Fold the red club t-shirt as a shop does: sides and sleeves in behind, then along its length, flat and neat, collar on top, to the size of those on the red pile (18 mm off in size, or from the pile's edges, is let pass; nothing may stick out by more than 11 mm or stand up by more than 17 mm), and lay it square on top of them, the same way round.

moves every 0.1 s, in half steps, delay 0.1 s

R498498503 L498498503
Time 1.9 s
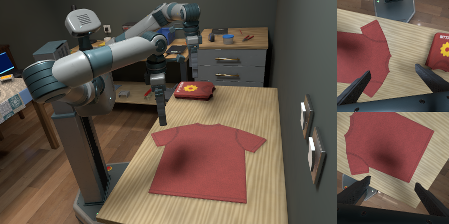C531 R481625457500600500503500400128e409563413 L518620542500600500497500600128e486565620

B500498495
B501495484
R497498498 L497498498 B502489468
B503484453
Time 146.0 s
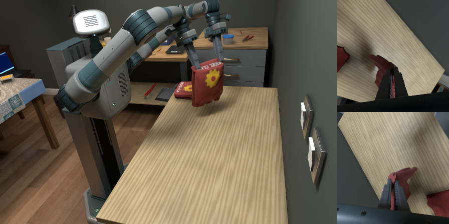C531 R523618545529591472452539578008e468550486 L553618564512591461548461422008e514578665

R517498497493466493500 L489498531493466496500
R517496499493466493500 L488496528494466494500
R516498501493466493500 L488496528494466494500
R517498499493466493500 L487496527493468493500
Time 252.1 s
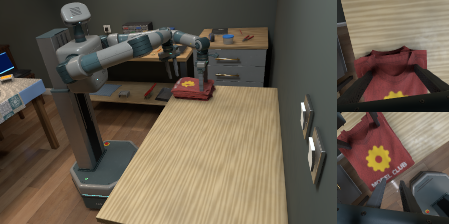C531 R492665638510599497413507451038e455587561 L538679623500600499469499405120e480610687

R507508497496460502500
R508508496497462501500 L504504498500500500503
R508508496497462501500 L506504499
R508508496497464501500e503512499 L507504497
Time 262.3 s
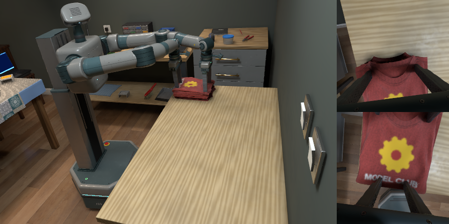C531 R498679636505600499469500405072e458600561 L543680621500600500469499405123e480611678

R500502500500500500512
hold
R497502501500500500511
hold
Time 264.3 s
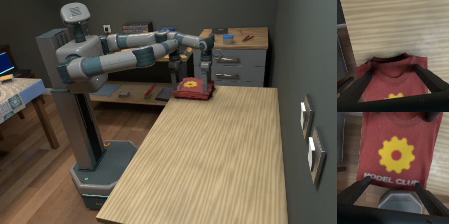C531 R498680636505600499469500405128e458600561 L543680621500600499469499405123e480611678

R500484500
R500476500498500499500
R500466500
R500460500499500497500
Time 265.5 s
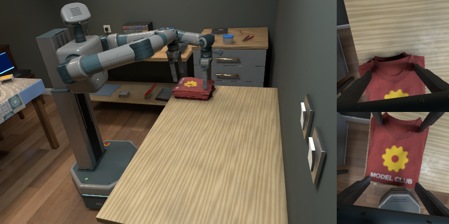C531 R500664635509600497469500405128e456590561 L543674621500600499469499405123e480608679

R501474498498500496500 L488464504
L484464506502500501500
L480462508
L477462509
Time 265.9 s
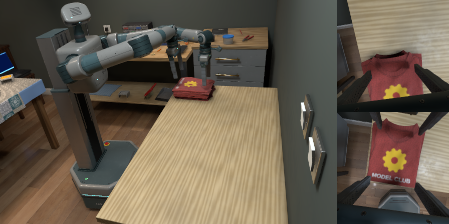C531 R500659635511599496469500405128e455587561 L542669622500600499469499405123e479605681

L476460511
L475460512
L475462512
L474466509
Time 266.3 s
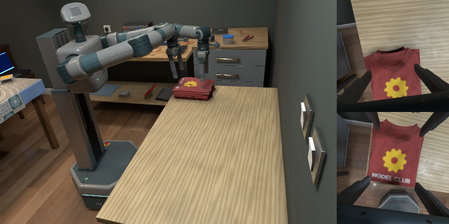C531 R500659635512599496469500405128e455586561 L539663623500600500469500405123e479601685

L481474507
L488484504500500500500
hold
hold
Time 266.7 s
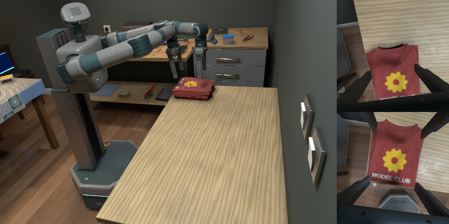C531 R500659635512599496469500405128e455586561 L536659625500600500469500405123e479599688

hold
R489492495
R481484489
R473476482
R467472478
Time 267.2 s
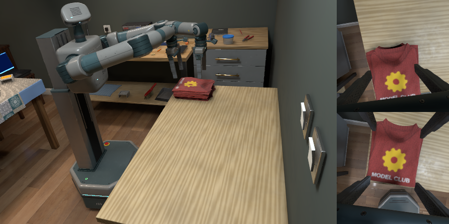C531 R499658635512599496469500405128e455586560 L536659625500600500469500405123e479599689

R460470473
R456466468 L494500501
R452464463 L483500508
R450464460 L468502515
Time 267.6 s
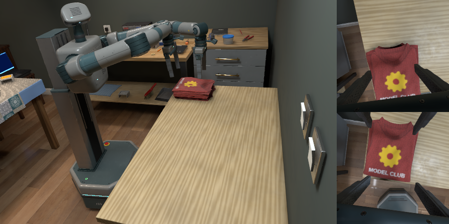C531 R494654631512599496469500405128e453583555 L536659625500600500469500405123e479599689

R449462454 L454502522
R447462450 L443504527
R446464447 L437508530
R446464445 L434510531
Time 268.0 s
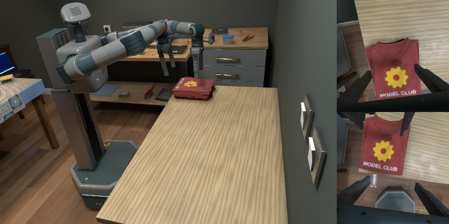C531 R486648624512599496469500405128e449579547 L530659628500600500469500405123e479599696

R448466441 L436514532e495502559
R449468440e468480440 L440516529
R451470441e468482440 L445520526
R452472442e467484442 L451522523
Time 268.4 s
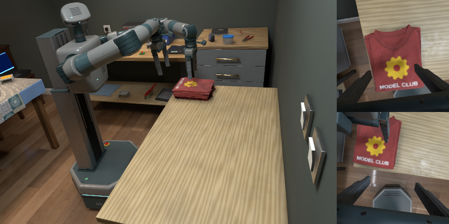C531 R478643616512599496469500405128e444575537 L521662633501600500469500405123e479599707

R457476445 L459524518
R461480447 L467526517
R466482453 L475526512
R470486458 L482524509
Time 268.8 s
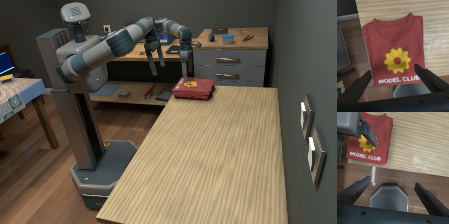C531 R471639607512599496469500405128e439572528 L514665636500600500469500405123e478600713

R480490472 L487522506
R487494484 L492520502
L494518501
L497516501
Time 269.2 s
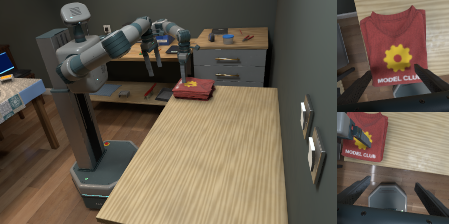C531 R468638602512599496469500405128e435572523 L512669637500600500469500405123e478602715

L497516501
L497518501
L497522501
L497524501
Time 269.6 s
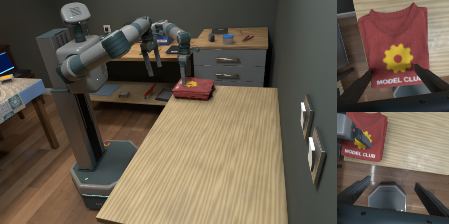C531 R467638602512599496469500405128e435572523 L512672637500600500469500405123e478604715

L498524499
L498524499
L498522499
L497522501
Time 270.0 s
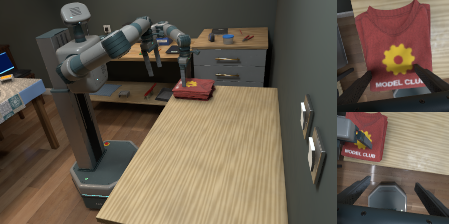C531 R467638602512599496469500405128e435572523 L512676637500600500469500405123e478606715

L497520501
L497516501
hold
L499508502
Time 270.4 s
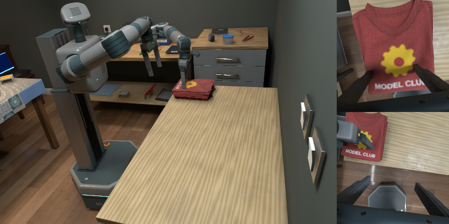C531 R467638602512599496469500405128e435572523 L512679637500600500469500405123e478608716

L499508502
L499506502
L497498501
L497490501
L497478501
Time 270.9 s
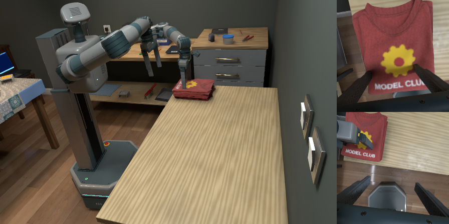C531 R467638602512599496469500405128e435572523 L512679637500600500469500405123e478608716

L497466501
L497454501
L497450501
L498448499
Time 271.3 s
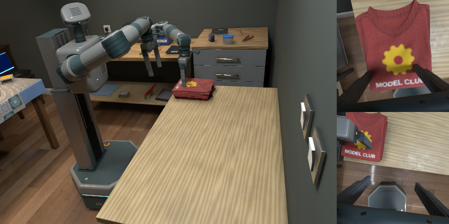C531 R467638602512599496469500405128e435572523 L512674637500600500469500405123e478606716

L500448500
L500448500
L497452501
L497456501
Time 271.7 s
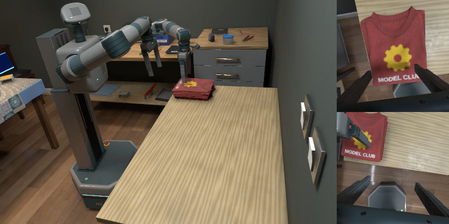C531 R467638602512599496469500405128e435572523 L512667637500600500469500405123e478602715

L497464501
L497476501
hold
hold
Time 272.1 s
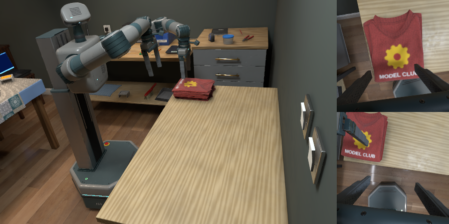C531 R467638602512599496469500405128e435572523 L512662637500600500469500405123e477599715

hold
hold
L500490507
L502482518
L504474529
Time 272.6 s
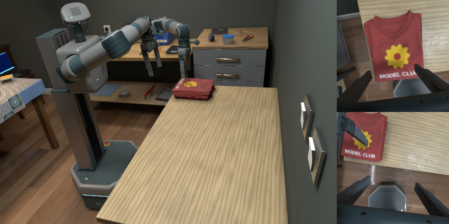C531 R467638602512599496469500405128e435572523 L512661638500600500469500405123e477598715

L504468537
L506464542
L507462548
L506460552
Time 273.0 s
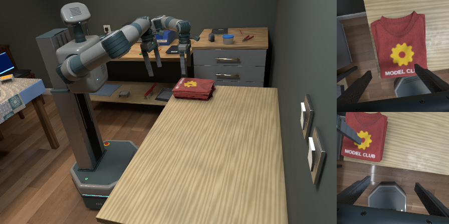C531 R467638602512599496469500405128e435572523 L513656643500600500469500405123e476596719

L505458558
L503456564
L502458569
L502460573e478482548
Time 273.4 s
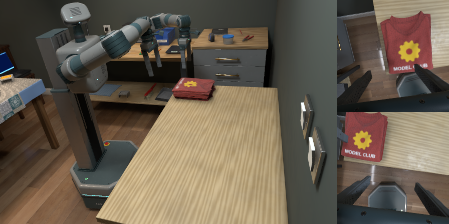C531 R467638602512599496469500405128e435572523 L515650652500600500469500405123e474594725

L502460576
L501462578
L500464577
L498468575
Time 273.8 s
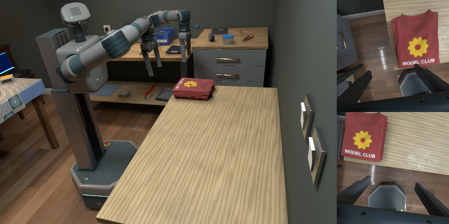C531 R467638602512599496469500405128e435572523 L516644664500600500469500405123e470591734

L497470573
L495476569
L496478564
L496480557
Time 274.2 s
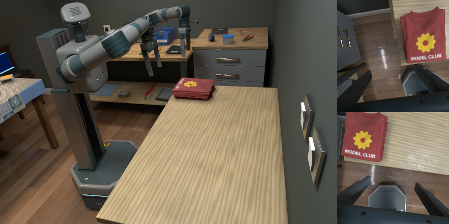C531 R467638602512599496469500405128e435572523 L516640676500600500469500405123e466590742

L496482550
L495488533
hold
hold
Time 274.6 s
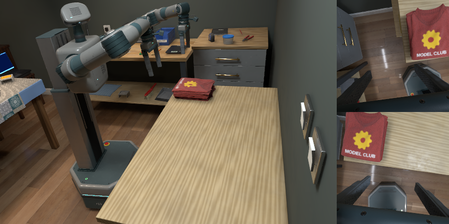C531 R467638602512599496469500405128e435572523 L516638683500600500469500405123e463590747

hold
hold
hold
hold
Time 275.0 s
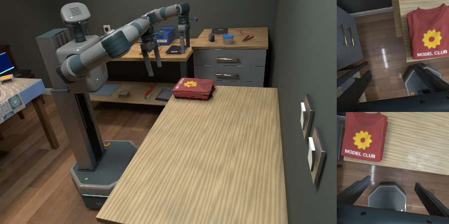C531 R467638602512599496469500405128e435572523 L516638684500600500469500405123e463590748

hold
hold
hold
hold
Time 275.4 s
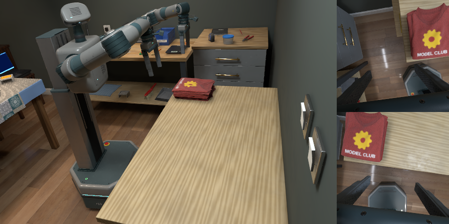C531 R467638602512599496469500405128e435572523 L515638684500600500469500405123e463590748

done
